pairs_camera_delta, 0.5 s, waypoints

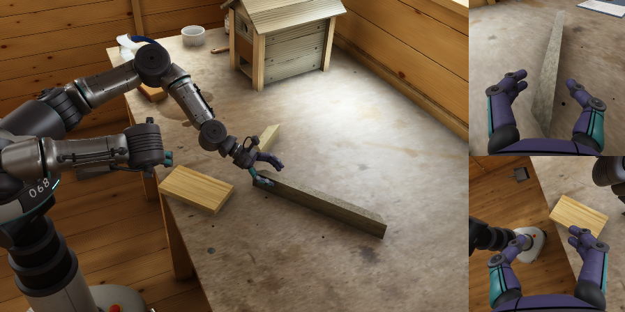R -167 12 851, -13 16 98, 99 -4 14, 50, tips 0 -31 96, 8 30 97, -8 30 97. L 94 44 997, 85 53 1, -40 65 -64, 46, tips 0 29 96, 8 -28 97, -8 -28 96. Camera 735, -1 -76 -65

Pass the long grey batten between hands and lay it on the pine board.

R: position x=+0 y=+0 z=+0 thumb thumb_x=+0 thumb_y=+0 thumb_z=+0 index index_x=+0 index_y=-1 index_z=+0 middle middle_x=+0 middle_y=-1 middle_z=+0 | L: position x=+42 y=+34 z=-4 rotation rx=+0.6 ry=-1.2 rz=+12.4 grip=-21 thumb thumb_x=+0 thumb_y=-12 thumb_z=+0 index index_x=+0 index_y=+12 index_z=+1 middle middle_x=+0 middle_y=+12 middle_z=+1
